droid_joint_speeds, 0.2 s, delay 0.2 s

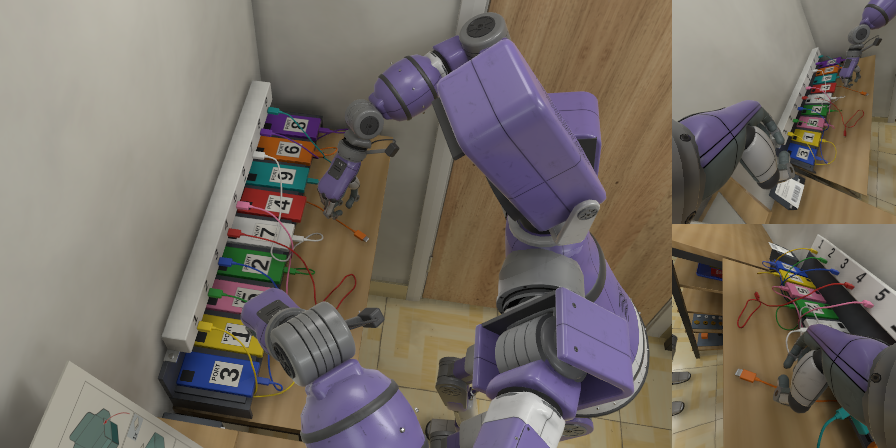R joints 94 77 -102 111 101 -38 -28, 386 -253 916, -14 3 -99, 59 80 -6, 5, tips 18 33 106, 18 62 108, 6 43 74, -10 40 66. L joints 139 74 -85 115 113 -80 2, 392 234 1264, 0 0 -100, -71 70 0, 5, tips 17 -32 106, 18 -62 108, 6 -43 74, -10 -41 66. Torso joints 490. Base. Camera 256 595 2078, 10 -57 -82, -98 -17 0

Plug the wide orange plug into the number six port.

[-0.09, -0.08, 0.00, -0.10, 0.06, 0.02, -0.16, 0.95, 0.000, 0.000, 0.000, 0.000, 0.000, 0.000, 0.000, 0.000, 0.000, 0.000, 0.000, 0.000, 0.00, 0.00, 0.00, 0.00, 0.00, 0.00, 0.00, 0.95, 0.000, 0.000, 0.000, 0.000, 0.000, 0.000, 0.000, 0.000, 0.000, 0.000, 0.000, 0.000, 0.000, 0.000, 0.000, 0.00]
